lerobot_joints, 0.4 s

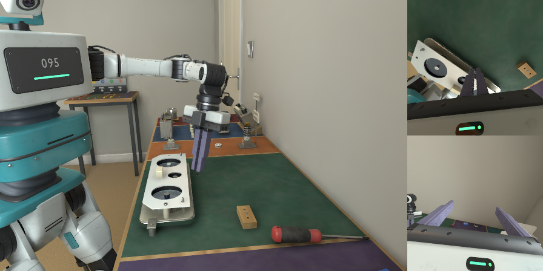R joints 40 53 26 139 -103 83 17, 427 -273 496, 91 41 -7, 42 -90 11, 128. L joints 82 44 -85 97 96 -88 -53, 448 173 78, -14 -16 -98, 96 -27 -9, 8. Torso joints 337. Base. Camera 737 -504 395, -35 89 -29, 93 36 -3
{"right_j1.pos": 40.3, "right_j2.pos": 53.4, "right_j3.pos": 26.0, "right_j4.pos": 139.0, "right_j5.pos": -102.7, "right_j6.pos": 82.8, "right_j7.pos": 16.8, "right_grip.pos": 100, "left_j1.pos": 82.1, "left_j2.pos": 43.8, "left_j3.pos": -84.9, "left_j4.pos": 96.9, "left_j5.pos": 96.3, "left_j6.pos": -87.6, "left_j7.pos": -52.7, "left_grip.pos": 6, "t1.pos": 337.3, "forward.pos": 0.0, "left.pos": 0.0, "turn_left.pos": 0.0}

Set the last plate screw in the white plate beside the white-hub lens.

{"right_j1.pos": 40.1, "right_j2.pos": 53.3, "right_j3.pos": 26.1, "right_j4.pos": 139.1, "right_j5.pos": -102.8, "right_j6.pos": 82.8, "right_j7.pos": 16.8, "right_grip.pos": 100, "left_j1.pos": 82.4, "left_j2.pos": 52.1, "left_j3.pos": -83.7, "left_j4.pos": 107.6, "left_j5.pos": 96.2, "left_j6.pos": -88.4, "left_j7.pos": -78.1, "left_grip.pos": 0, "t1.pos": 338.1, "forward.pos": -0.1, "left.pos": -0.1, "turn_left.pos": 0.0}
